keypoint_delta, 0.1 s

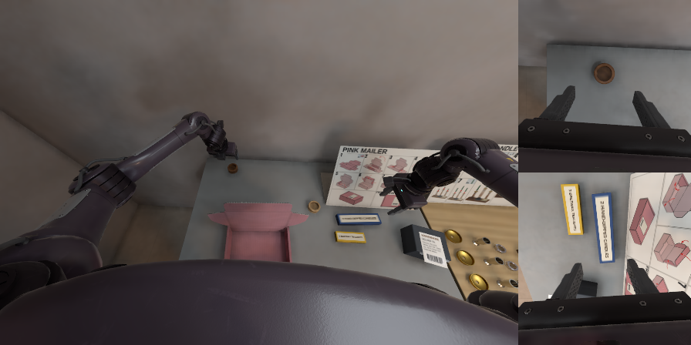R 474 593 259, 0 100 0, -1 0 100, 64. L -150 627 508, 3 94 34, 99 0 -10, 85. Base. Camera 795, 0 83 55, 100 0 0

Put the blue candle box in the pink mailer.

R500522499501500501501500501 L500522499
